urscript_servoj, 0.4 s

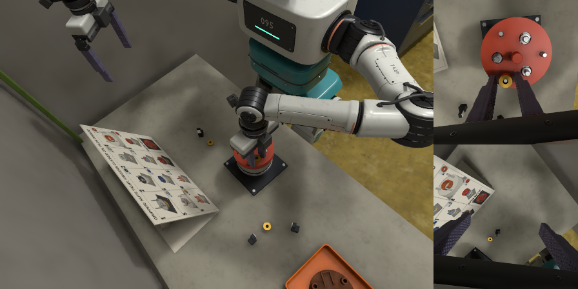R joints 127 22 -105 50 -63 111 -97, 541 -225 362, 0 0 -100, -82 -58 0, 128. L joints 114 49 -105 111 -74 88 -30, 419 215 150, 0 0 -100, -100 -2 0, 33. Torso joints 367. Base. Camera 654 481 866, -22 -47 -86, -74 65 -16
servoj([2.2136, 0.3873, -1.8399, 0.8710, -1.1001, 1.9410, -1.6929]) # right
rq_move(0) # right
servoj([1.9880, 0.8582, -1.8328, 1.9375, -1.2981, 1.5321, -0.5150]) # left
rq_move(189) # left
set_torso([0.367])
set_base([0.000, 0.000, 0.0000])

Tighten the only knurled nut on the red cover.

servoj([2.0427, 0.8505, -1.9012, 1.9391, -1.2719, 1.4943, 0.3608]) # left
